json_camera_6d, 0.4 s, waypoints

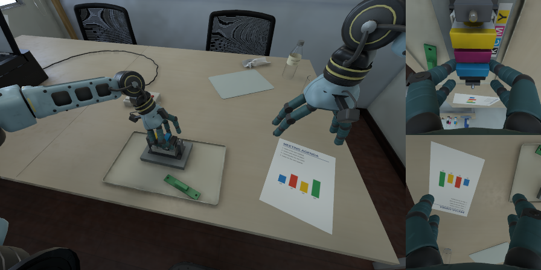R 242 -12 405, 0 67 74, -98 -15 13, 112, tips 19 -66 131, 19 66 131, -19 66 131, -19 -66 131. L -113 13 603, 39 69 62, 24 -72 65, 37, tips 18 25 131, 19 -27 131, -19 -37 131, -19 37 131. Base. Camera 555, 0 -67 -75
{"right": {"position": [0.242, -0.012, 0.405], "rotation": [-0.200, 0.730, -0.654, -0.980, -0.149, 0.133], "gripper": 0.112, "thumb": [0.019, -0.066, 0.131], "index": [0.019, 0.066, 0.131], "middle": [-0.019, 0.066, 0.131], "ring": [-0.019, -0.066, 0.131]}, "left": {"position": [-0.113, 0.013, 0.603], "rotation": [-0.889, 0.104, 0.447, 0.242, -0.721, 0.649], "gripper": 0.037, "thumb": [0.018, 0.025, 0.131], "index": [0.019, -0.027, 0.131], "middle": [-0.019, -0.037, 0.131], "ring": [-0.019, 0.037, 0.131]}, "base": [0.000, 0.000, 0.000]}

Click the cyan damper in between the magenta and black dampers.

{"right": {"position": [0.242, -0.012, 0.405], "rotation": [-0.200, 0.730, -0.654, -0.980, -0.149, 0.134], "gripper": 0.112, "thumb": [0.019, -0.066, 0.131], "index": [0.019, 0.066, 0.131], "middle": [-0.019, 0.066, 0.131], "ring": [-0.019, -0.066, 0.131]}, "left": {"position": [-0.113, 0.016, 0.606], "rotation": [-0.886, 0.102, 0.453, 0.247, -0.723, 0.646], "gripper": 0.022, "thumb": [0.019, -0.007, 0.117], "index": [0.019, 0.022, 0.101], "middle": [-0.019, -0.038, 0.131], "ring": [-0.019, 0.036, 0.131]}, "base": [0.000, 0.000, 0.000]}
